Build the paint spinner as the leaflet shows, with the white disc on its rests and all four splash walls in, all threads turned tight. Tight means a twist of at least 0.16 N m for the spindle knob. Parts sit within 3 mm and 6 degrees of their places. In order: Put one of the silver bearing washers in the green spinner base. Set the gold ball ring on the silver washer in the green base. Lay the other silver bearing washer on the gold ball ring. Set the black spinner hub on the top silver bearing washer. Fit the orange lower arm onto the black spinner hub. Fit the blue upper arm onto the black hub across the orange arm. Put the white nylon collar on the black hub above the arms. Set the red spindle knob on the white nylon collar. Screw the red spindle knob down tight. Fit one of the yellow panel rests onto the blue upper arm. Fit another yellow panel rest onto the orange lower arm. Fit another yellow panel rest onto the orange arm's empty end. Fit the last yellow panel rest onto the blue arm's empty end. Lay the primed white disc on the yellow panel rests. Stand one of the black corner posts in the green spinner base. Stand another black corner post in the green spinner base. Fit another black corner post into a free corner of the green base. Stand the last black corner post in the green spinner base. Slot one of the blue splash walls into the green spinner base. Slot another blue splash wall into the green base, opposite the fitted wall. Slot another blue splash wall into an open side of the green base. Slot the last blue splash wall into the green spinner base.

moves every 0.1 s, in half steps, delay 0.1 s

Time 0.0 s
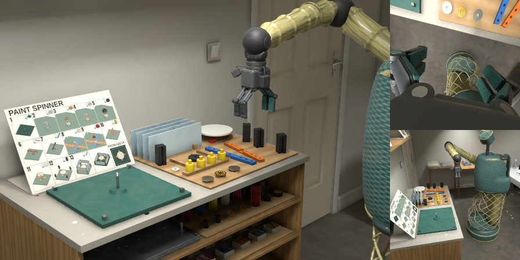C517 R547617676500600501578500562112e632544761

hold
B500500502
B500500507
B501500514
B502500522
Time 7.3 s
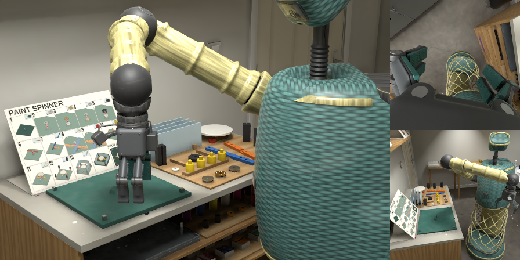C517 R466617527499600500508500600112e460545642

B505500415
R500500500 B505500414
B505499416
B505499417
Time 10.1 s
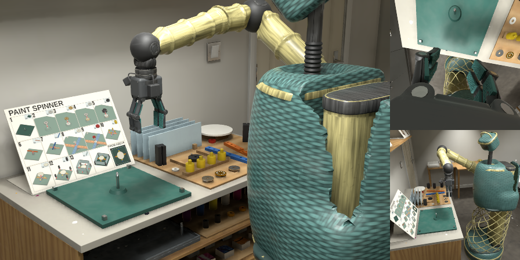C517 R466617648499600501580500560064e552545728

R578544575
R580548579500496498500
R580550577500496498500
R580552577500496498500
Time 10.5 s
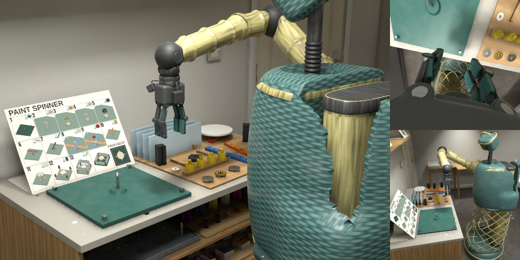C517 R482627664499600500578500563059e570550741

R580552577500496498500
R580550579500496500500
R580550577502496500500
R580550577502496498500
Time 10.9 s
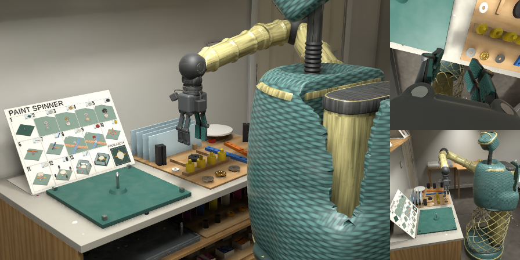C517 R500638682499600500576501565059e592559752

R578550577500496498500
R578550579500496498500e614552522
R580552577502496500500
R578552575502496500500
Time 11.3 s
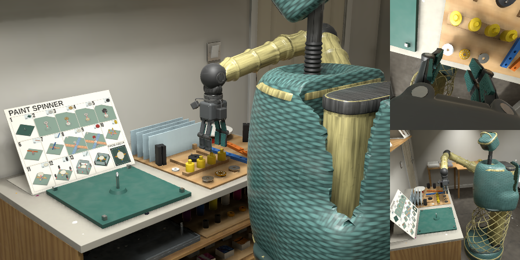C517 R517649699500600500574501567059e617569758

R573554570
R562552559500496498500
R548546546
R530536531e542530499
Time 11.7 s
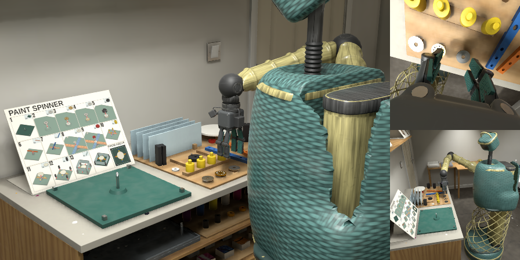C517 R532661713500600499572501569059e640579759

R516528516
R505516505
R500504500
hold
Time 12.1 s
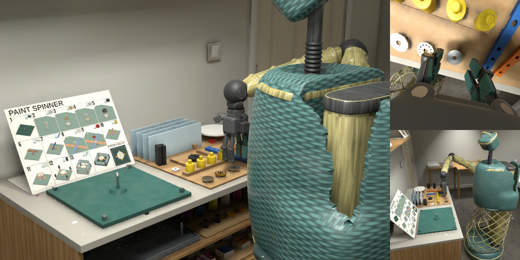C517 R535666716500600499572500569059e646584758

hold
hold
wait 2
R496524500500498500500
R494544501
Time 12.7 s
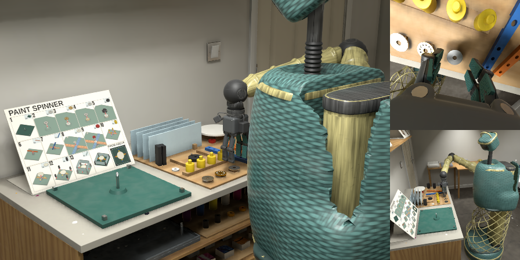C517 R536666716500600500572500569059e646584758

R496540500
R498522500
R500514498
R500512498
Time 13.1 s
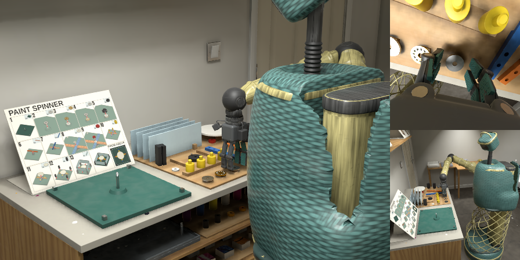C517 R535673716500600500571500570059e643587759

R500508500
hold
hold
R500500498502500500473
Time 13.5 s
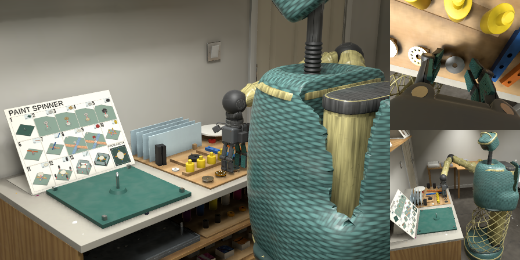C517 R535675716500600500571500570059e643587760

hold
R500500500500500500500
hold
hold
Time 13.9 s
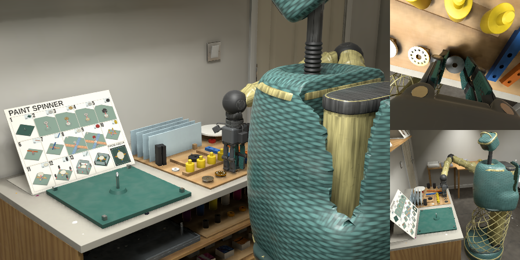C517 R535675716500600500571500570037e643587760

hold
R500488498500500500494
R498474498
R491462495
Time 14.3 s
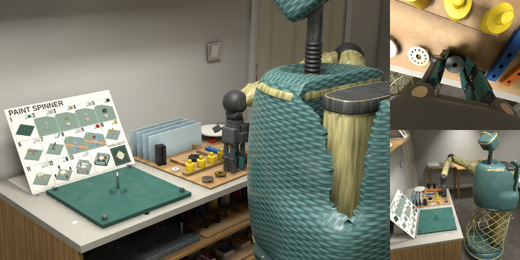C517 R535674716500600500571500570037e643587759

R476454489e478482501
R447450478
R419454466
R398462456
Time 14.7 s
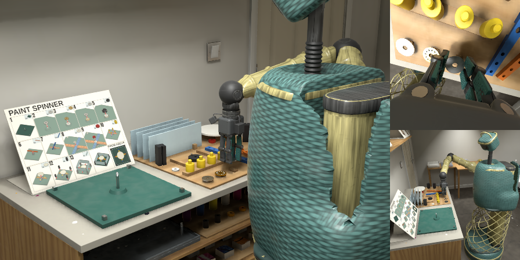C517 R529665714500600500571500570037e638582760

R385470450e365474500
R379476448e360482495
R379482448e361486487
R377484447e364486478
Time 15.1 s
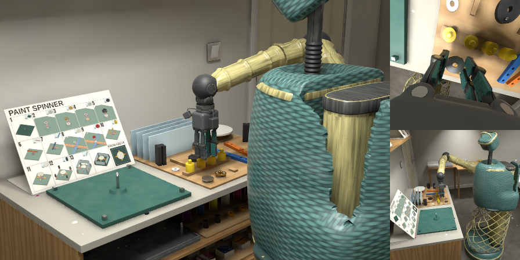C517 R506658704501600500571499570037e609576760

R376486445e368490472
R376486445e373492465
R377484447e376496459
R377484449
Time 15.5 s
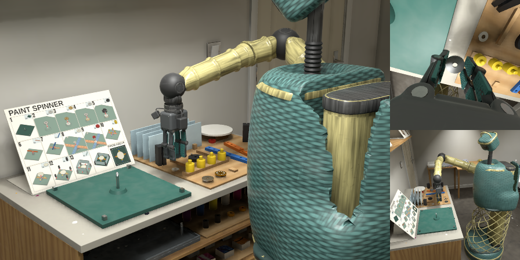C517 R479655692501600500571499570037e579573753

R377484449
R377486447
R381488448
R394496455
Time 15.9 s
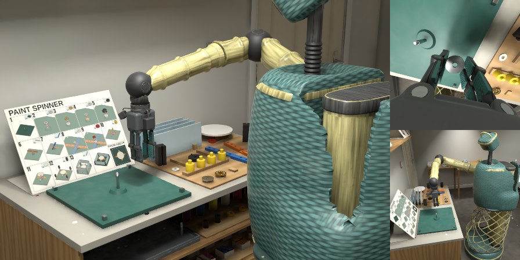C517 R453652681501600500571499570037e554572742

R411504465
R441514477
R466518488
R485512496
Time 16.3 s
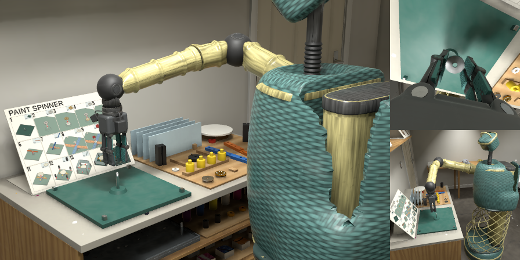C517 R434652672501600500571499570037e537575731

hold
hold
hold
hold
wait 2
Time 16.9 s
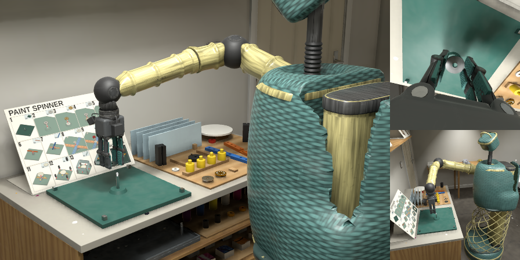C517 R432654672500600500571500570037e535576730

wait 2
R513504488
R523508477
R523512475502500500500
R514514482
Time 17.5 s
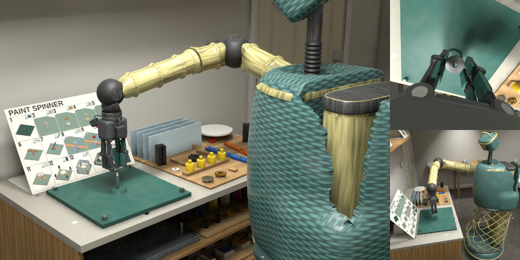C517 R435655669500600501571500570037e536576731

R507518489
R501520496
R500520500
R500518500
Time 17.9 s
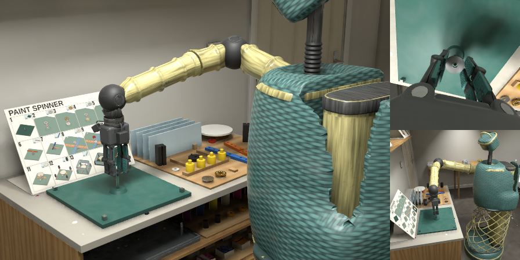C517 R436659667500600501571499570037e535577730

R500516500
R500512500
R500506500
hold
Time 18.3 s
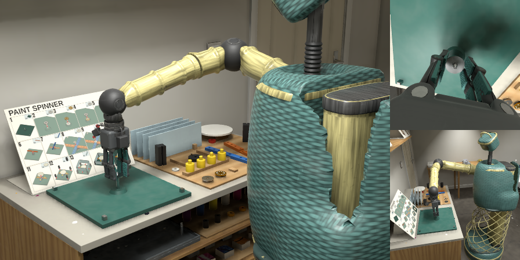C517 R436662667500600501571499570037e535578731

hold
R500516500
R500532500
R500540500
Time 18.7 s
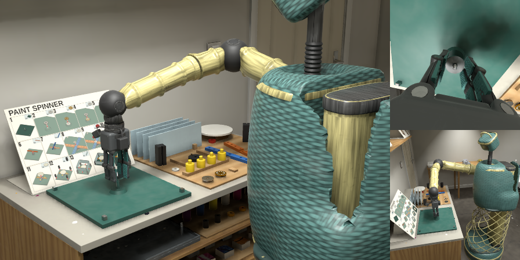C517 R436665667500600501571499570037e535579731

R500536498
R500528498
R500518500
R500508500
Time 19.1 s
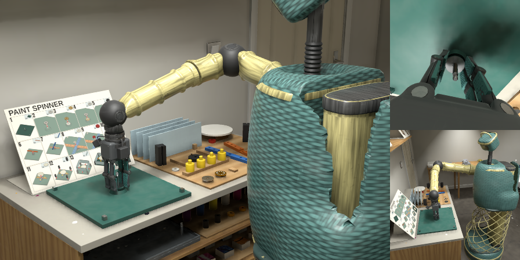C517 R436672667500600501571499570037e533583731

hold
hold
R500502500500500500523
hold
hold
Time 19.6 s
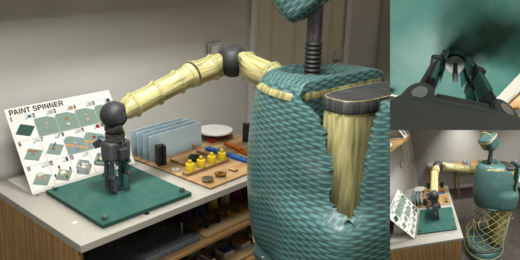C517 R436672667500600501571500570037e534584731

hold
hold
hold
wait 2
R500474498
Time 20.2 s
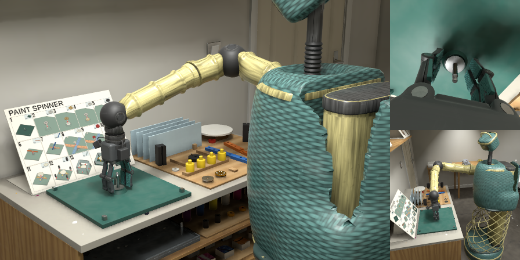C517 R436672667500600501571499570060e534584731

R500448500
R500426500
R508422503500500500494
R540436517
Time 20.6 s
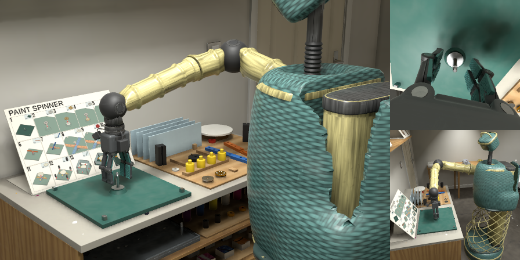C517 R436663667500600501571500570060e535579731

R577462533
R604484544
R619500548
R623510549
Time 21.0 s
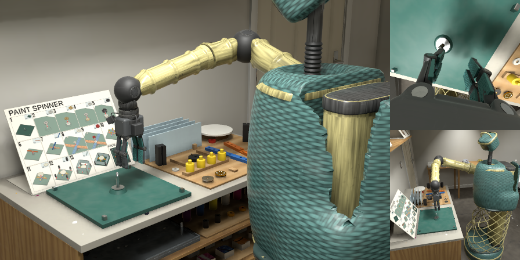C517 R450653673499600501571500570054e549572739

R623512549e612506557
R623514551
R621516552
R623516551
